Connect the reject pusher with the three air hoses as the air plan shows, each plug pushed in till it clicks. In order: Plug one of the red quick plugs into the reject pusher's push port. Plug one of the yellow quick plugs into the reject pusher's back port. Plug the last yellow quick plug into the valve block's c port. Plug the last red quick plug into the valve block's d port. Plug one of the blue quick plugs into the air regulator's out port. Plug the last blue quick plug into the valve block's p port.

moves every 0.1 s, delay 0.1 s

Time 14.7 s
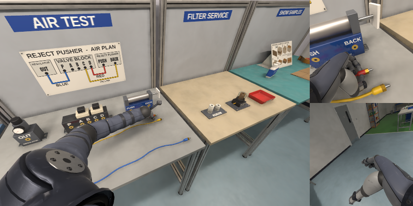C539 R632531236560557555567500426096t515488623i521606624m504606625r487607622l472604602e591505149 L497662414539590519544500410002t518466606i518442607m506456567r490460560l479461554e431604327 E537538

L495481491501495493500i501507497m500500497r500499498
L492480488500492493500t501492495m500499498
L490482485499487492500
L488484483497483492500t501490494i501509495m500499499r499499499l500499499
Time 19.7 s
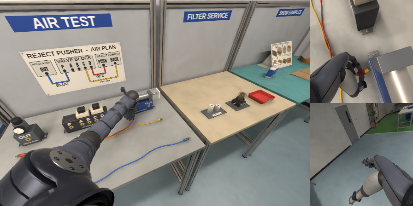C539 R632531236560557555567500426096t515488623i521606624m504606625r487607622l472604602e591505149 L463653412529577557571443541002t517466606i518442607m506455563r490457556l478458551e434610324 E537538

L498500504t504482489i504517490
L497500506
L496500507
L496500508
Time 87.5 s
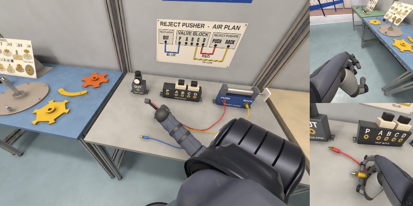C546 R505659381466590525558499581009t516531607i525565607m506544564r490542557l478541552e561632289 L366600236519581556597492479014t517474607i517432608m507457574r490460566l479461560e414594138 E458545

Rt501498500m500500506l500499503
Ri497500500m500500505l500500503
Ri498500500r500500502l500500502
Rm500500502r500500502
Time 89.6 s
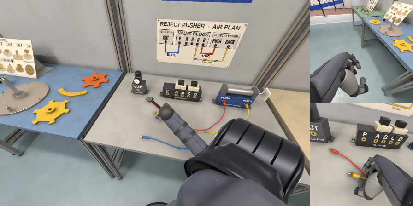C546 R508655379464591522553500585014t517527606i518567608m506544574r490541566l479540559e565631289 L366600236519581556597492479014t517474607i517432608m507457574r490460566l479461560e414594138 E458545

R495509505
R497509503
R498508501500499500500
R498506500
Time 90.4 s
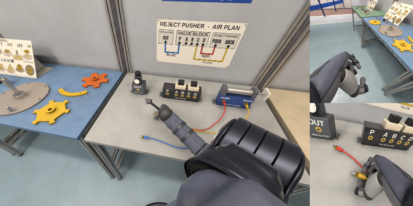C545 R505660382463591521549500587014t517527606i518567607m506544574r490541566l479540559e565630291 L366600236519581556597492479014t517474607i517432608m507457574r490460566l479461560e414594138 E458545

Ri499501501
Rt500504500i500497501
R500504500t500505500i500496501
R500506500
Ri500496501
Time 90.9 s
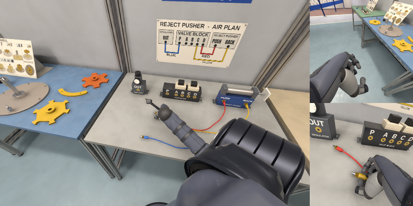C545 R505660382463591521549499587009t517531606i517566607m506544574r490541566l479540559e565630291 L366600236519581556597492479014t517474607i517432608m507457574r490460566l479461560e414594138 E458545

Ri500501501
Rt501501500
Rt501502500i500501500
Rt500503500
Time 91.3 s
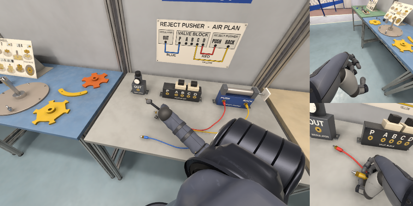C545 R506660383464591521549499587007t518532607i518566607m506544574r490541566l479540559e565630291 L366600236519581556597492479014t517474607i517432608m507457574r490460566l479461560e414594138 E458545

hold
R499505499i500501501
Rt500501500
Rt500501500
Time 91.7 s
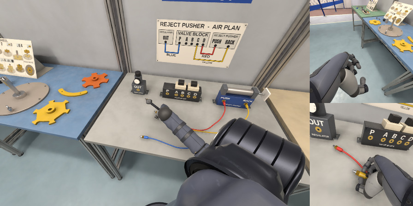C545 R505660382464591521549499587005t518535607i518566607m506544574r490541566l479540559e565630291 L366600236519581556597492479014t517474607i517432608m507457574r490460566l479461560e414594138 E458545

Rt500501500i499501501
Rt500499499i500499500r500500499
R500501501500500500500t500503497i500494499m500500497r500500497l500500498
Rt501507495i501490497
Rt501508496m500500497r500500497l501500497
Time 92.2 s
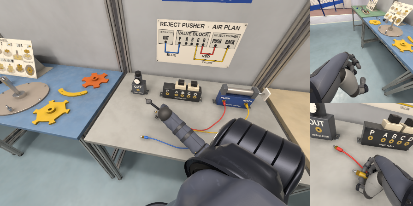C546 R506660382464591522549499587003t518536605i518564606m506544573r490541565l479540558e565630291 L366600236519581556597492479014t517474607i517432608m507457574r490460566l479461560e414594138 E458545

Rt501507497i501493497m500500497r500500497
Rt501508497i501492497m500500497r500500497l501501498
R500500500500500500500m500500497r500500497l500500498
Rm500500497r500500497l500500498
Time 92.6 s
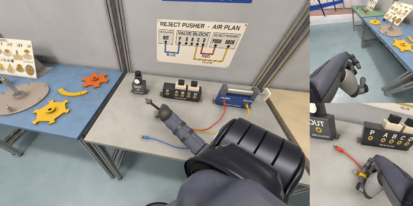C546 R505660382464591522549499587001t518538605i518563606m507544569r490541561l479540555e565630291 L366600236519581556597492479014t517474607i517432608m507457574r490460566l479461560e414594138 E458545

Rt501508496i502491497m500500497l500500498
Ri502491496m500500497r500501497l500501498
Rr500500498
Rt501504497i501494497m500500501r499500500l501500500
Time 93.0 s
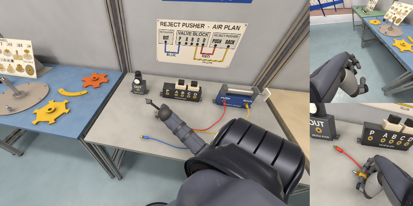C546 R506660382464591522549499587001t518538605i518563607m507544565r490541559l479540553e565630291 L366600236519581556597492479014t517474607i517432608m507457574r490460566l479461560e414594138 E458545

Rt500496500i500500499m500500505r500499504l500500502
Rt499491501i499504501m500501507r499502506l500499506
Rt499490501i498505501m500500506r500500507l500499505
Rt499491502i498506502m500500505l500500503
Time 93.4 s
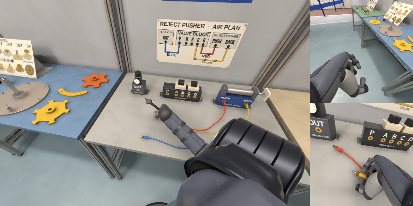C546 R506660382464591522549499587007t518532606i518564606m507544570r490541562l479540556e565630291 L366600236519581556597492479014t517474607i517432608m507457574r490460566l479461560e414594138 E458545

Rt500496501i499505502l500500502
hold
Ri499503501
Rl500499501
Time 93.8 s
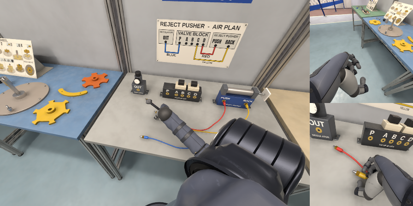C546 R505660382464591522549499587015t517526607i517568608m507544574r490540566l478540559e565630291 L366600236519581556597492479014t517474607i517432608m507457574r490460566l479461560e414594138 E458545

hold
R500501500499500500500
R500501499498500501500i500501501l501500500
R502496498
R504491497i500499500
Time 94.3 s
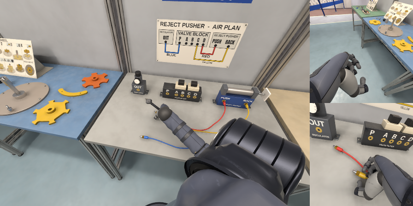C546 R505660382463591521549500587016t517526607i517569608m507544574r490540566l478539560e565630291 L366600236519581556597492479014t517474607i517432608m507457574r490460566l479461560e414594138 E458545

R506487497
R508487496i500498499
R508490495
R506494496
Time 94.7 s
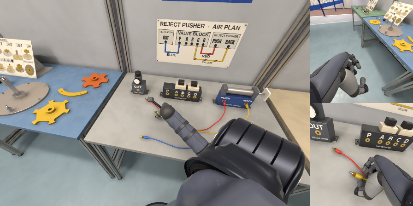C546 R508655380463591520549500587015t517526607i517569608m507544574r490540566l479539560e567630290 L366600236519581556597492479014t517474607i517432608m507457574r490460566l479461560e414594138 E458545

R503497498
hold
hold
R498499500499500500500t499496500i499504500
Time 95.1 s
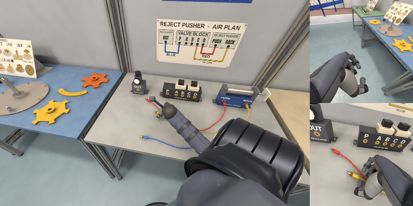C546 R510653379463591520549501587015t517526607i517568608m507544574r490540566l479539560e569629289 L366600236519581556597492479014t517474607i517432608m507457574r490460566l479461560e414594137 E458545

R494497499499501501500t498489502i498512502
R489495499498503501500t497484510i498519514
R485493498498504501500t499481516i499520517
R484492498497504502500t501483514
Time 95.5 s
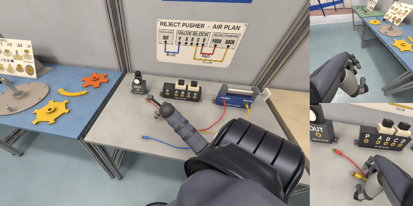C546 R506652379463591519551503586035t515514613i515584618m507544574r490540566l479539560e566630291 L366600236519581556597492479014t517474607i517432608m507457574r490460566l479461560e413594138 E458545

R485492497497504502500t503489507
R488494498498503501500t501495502i500502501
R492497499
R496506499e500500501
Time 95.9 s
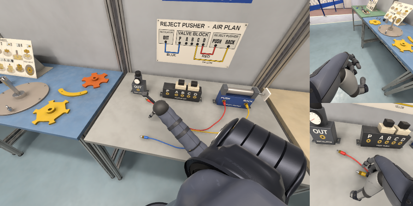C546 R500649378461590518555507583054t517500624i515594625m507544574r490540566l479539560e558632293 L366600236519581556597492479014t517474607i517432608m507457574r490460566l479461560e414594138 E458545

R499514500t498499500
R501514500
R500510499t499500500
R498505493
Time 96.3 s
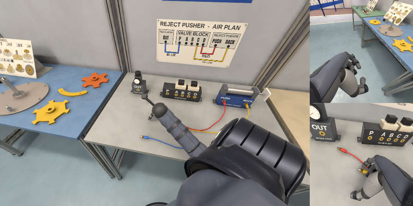C546 R500653378461591518555507583055t515499624i515594625m507544574r490540566l479539560e558632292 L366600236519581556597492479014t517474607i517432608m507457574r490460566l479461560e414594137 E458545

R496502487
R495500485
R494500485
R494500484
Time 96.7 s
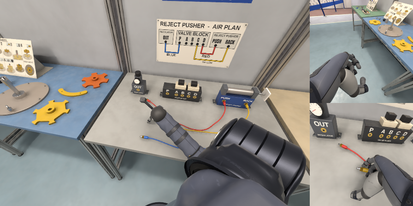C546 R498654373462590518555507583055t515499624i515594625m507544574r490540566l479539560e558633289 L366600236519581556597492479014t517474607i517432608m507457574r490460566l479461560e414594138 E458545

R495500484
R495500485
R494501485
R494500485e500501492
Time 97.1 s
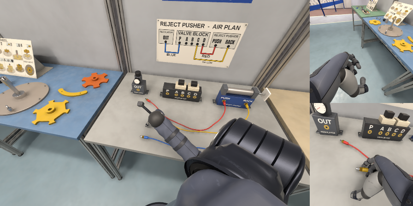C546 R496654366462591518555507583055t515499624i515594625m507544574r490540566l479539560e558634284 L366600236519581556597492479014t517474607i517432608m507457574r490460566l479461560e414594138 E458545

R494500485e501501493
R495500485e500501492
R495500485e499501491
R497496492
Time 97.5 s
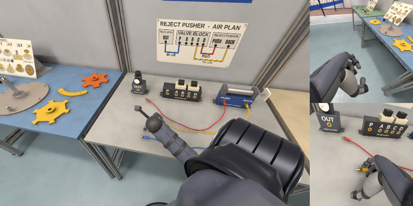C546 R493654359462591518555507583055t515499624i515594625m507544574r490540566l479539560e558634280 L366600236519581556597492479014t517474607i517432608m507457574r490460566l479461560e414594137 E458545

R500492499
R502488505
R503488508
R502492505
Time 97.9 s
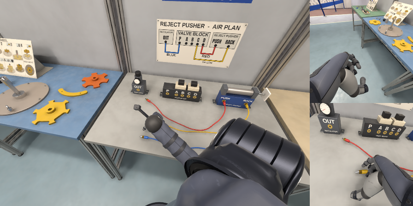C546 R493651359461590518555507583055t515499624i515594625m507544574r490540566l479539560e557634280 L366600236519581556597492479014t517474607i517432608m507457574r490460566l479461560e414594138 E458545

R501497502
R500499500
hold
Rt500504500i500496500
R501501501500499500500t500508496i500489490
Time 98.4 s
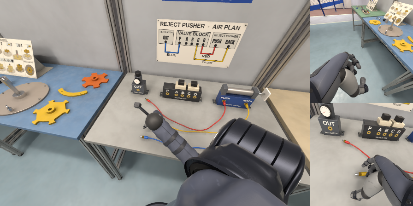C546 R494649360462591518555507583055t515499624i515594625m507544574r490540566l479539560e556634282 L366600236519581556597492479014t517474607i517432608m507457574r490460566l479461560e414594138 E458545

R502501502500497500500t500512489i500488487
R504502503501493500500t501512483i501489483
R506503504502490500500t500509486i501491490
R507504504502489500500t501511492i502490495
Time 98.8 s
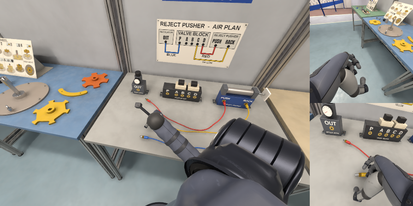C546 R494650361461590517551506586035t516512615i516580612m507544574r490540566l479539560e559634282 L366600236519581556597492479014t517474607i517432608m507457574r490460566l479461560e414594138 E458545

R507503505502488499500t501510497i501491499
R507504505502488499500t501505499i501495500e525490507
R506504504502488500500i500497500
R506504504502489500500
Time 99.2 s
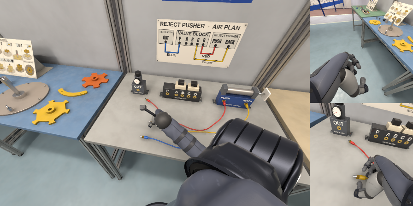C546 R497651362459590512535503594018t517523606i517569608m507544574r490540566l479539560e569630284 L366600236519581556597492479014t517474607i517432608m507457574r490460566l479461560e414594138 E458545

R506505504501489499500t500501500
R505507503501491499500t499500500
R504509503501495500500t500503499i501496499m500500499r500500499l500500499
R501510502501498500500t500503500i500499500m499500500r500500501l500500499
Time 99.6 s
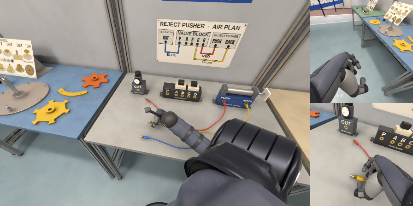C546 R499654364459591507520501598018t517523606i517568608m507544574r490540566l479539560e577626286 L366600236519581556597492479014t517474607i517432608m507457574r490460566l479461560e414594138 E458545

R499511500500499500500t500503499i500498499r500500499
R498511500t500501501i499502501m500500501r500500501l500500501
R497509500
R498507500
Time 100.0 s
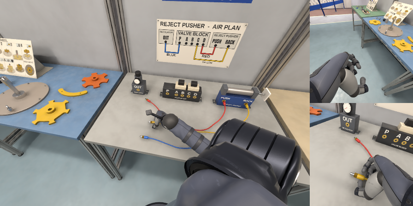C546 R499658364458591507518501598014t517526606i517566607m506544574r490540566l479539559e578626286 L366600236519581556597492479014t517474607i517432608m507457574r490460566l479461560e414594138 E458545

R499505500
hold
hold
hold
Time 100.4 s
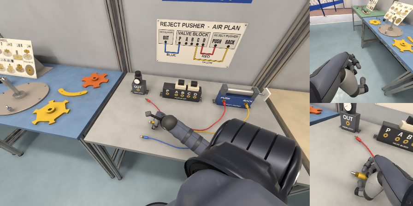C546 R499660365458591507518500598015t517526606i517568608m506544574r490540566l479539560e577627285 L366600236519581556597492479014t517474607i517432608m507457574r490460566l479461560e414594138 E458545

Rt501505500i501495500
hold
Ri501495500
Ri500495500
Ri500495500
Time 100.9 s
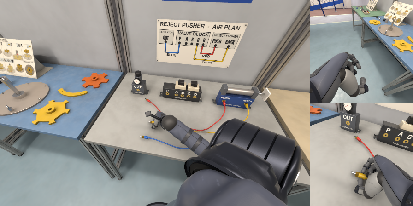C546 R499660364458591507518500598007t518531606i518563608m506544574r490540566l479539560e577627285 L366600236519581556597492479014t517474607i517432608m507457574r490460566l479461560e414594138 E458545

Rt499502500i500495500
Rt499500500i500499500
Rt500506497i501494497m500500498r500500498l500500498
Rt501513493i502488492m500500497r500500497
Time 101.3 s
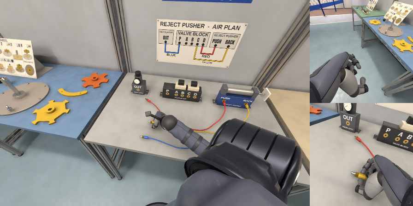C546 R499660365458591507518500598005t518531607i518559608m506544574r490540566l479539560e577627285 L366600236519581556597492479014t517474607i517432608m507457574r490460566l479461560e414594138 E458545

Rt502518490i504483489m500500497l501500497
R500501500t502513494i503487493m500500497r500500497l501501497
Rt501510496i502490496m500500497r500500497
Rt501513494i502488494m500500497r500500497l501501498
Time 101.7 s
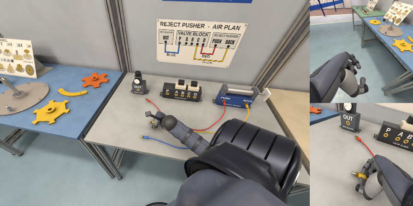C546 R499660364458591507518500598002t518533605i519558606m507544571r490540563l479540556e577627285 L366600236519581556597492479014t517474607i517432608m507457574r490460566l479461560e414594138 E458545

R500500500500500501500t501516492i503485492m500500497r500500497l500500498
R501497500t502517490i504483490m500500497l500500498
R502492500500500503500t502518489m500500497r500501497l500500498
R503485501501501505500t502516490i503485490m500500497l500501498
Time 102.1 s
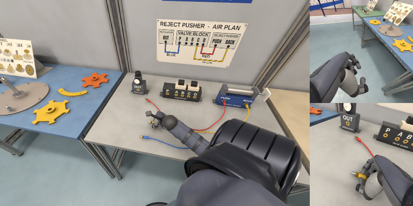C546 R499659364457590507518501598002t518534606i518557607m507544567r490540560l479540554e577627285 L366600236519581556597492479014t517474607i517432608m507457574r490460566l479461560e414594137 E458545

R507478501501504506500t501512493i502488493m500500497r500501497l500501498
R510471502499507507500t501507497i502492496m500500497l500501498e506497498
R514466506497511508500t501507496m500501498r499501498e503498502
R517463510495515507500l500501499e495502506
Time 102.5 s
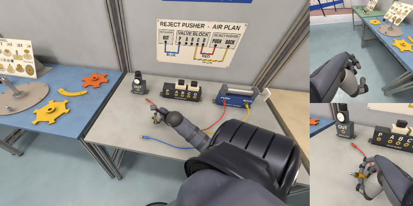C546 R502649365449585510525503597002t517534606i523557608m507544563r490541556l478541551e580626284 L366600236519581556597492479014t517474607i517432608m507457574r490460566l479461560e414594138 E458545

R519462512494518507500t502508495i499491494r499502499e489504510
R522464514494520507500t502510494i501489493e486504515
R526470515493521506500t502512493i502488492r500501500e487503516
R531477515492521506500t501514492i502486491
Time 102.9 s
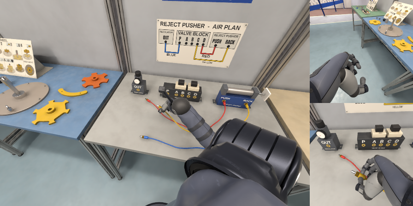C546 R511633371444581518550515585002t519534606i520558608m507545562r490543555l478542551e576627287 L366600236519581556597492479014t517474607i517432608m507457574r490460566l479461560e414594138 E458545

R537486514493521506500t501516491i502484489
R541495512493521506500t502517490i503483488
R543502512493521506500t501516491i502484489
R542508514493521506500t502516491i503483489e497501501
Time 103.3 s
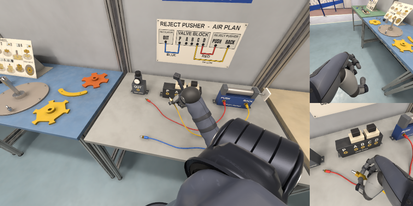C546 R525628376443578526569528567002t519534606i519558608m507545562r490543556l478542551e572628290 L366600236519581556597492479014t517474607i517432608m507457574r490460566l479461560e414594137 E458545

R539514515493521506500t502517490i504483488e496501501
R536521515493521506500t502516491i504484489e493503501
R532525514493521506500e490504502
R527526513493521506500t501514492i503485490e488504505
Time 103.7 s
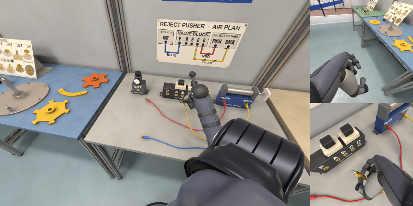C546 R544635384446576536583543535002t519534606i518557608m507545562r490543556l478542551e570629290 L366600236519581556597492479014t517474607i517432608m507457574r490460566l479461560e414594137 E458545

R521525514493521506500t502516491i504484489e486503509
R514523515493521506500t502517490i504483488
R508520514494519505500
R504516512495517505500
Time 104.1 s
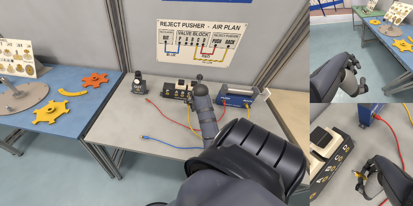C546 R552645391451575544585553503002t519534606i518557608m507545562r490543556l478542551e564630294 L366600236519581556597492479014t517474607i517432608m507457574r490460566l479461560e414594138 E458545

R502511509496514504500t502515491i504484489
R501507506497509502500t501513493i503486491
R500504503498505501500t500509496i502490494m500501499r500501499
R500502501t501506497i502492495
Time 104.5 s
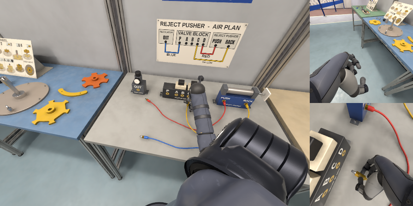C546 R553650394455575548581557486002t519534606i518557608m507545562r490543556l478542551e558630299 L366600236519581556597492479014t517474607i517432608m507457574r490460566l479461560e414594137 E458545

hold
Rt501506497m500499501
hold
R500499501
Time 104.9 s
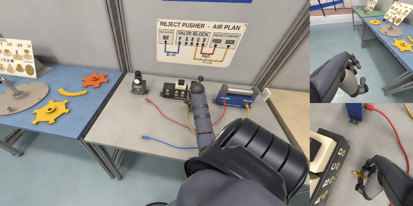C546 R553651394456575548581557485002t519534606i519558608m507545562r490544555l478542550e557630300 L366600236519581556597492479014t517474607i517432608m507457574r490460566l479461560e414594138 E458545

R501499504499499500500
R503499509497497501500
R504499514496495501500
R505500516495494501500
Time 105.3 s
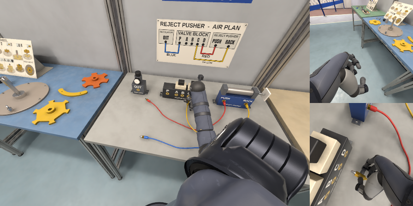C546 R554650397454576545581557485002t519534606i519557608m507545563r490544555l478542550e557629303 L366600236519581556597492479014t517474607i517432608m507457574r490460566l479461560e414594138 E458545

R504500516496494501500
R503499512497496500500
R502499507
R501499504
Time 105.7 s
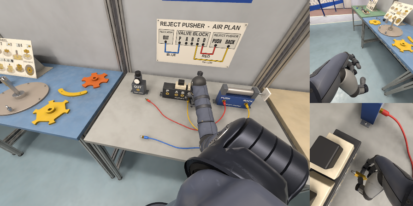C546 R555650402450578538581557488002t519534606i519557608m507545563r490544555l478542550e559624310 L366600236519581556597492479014t517474607i517432608m507457574r490460566l479461560e414594137 E458545

hold
hold
R500501501
hold
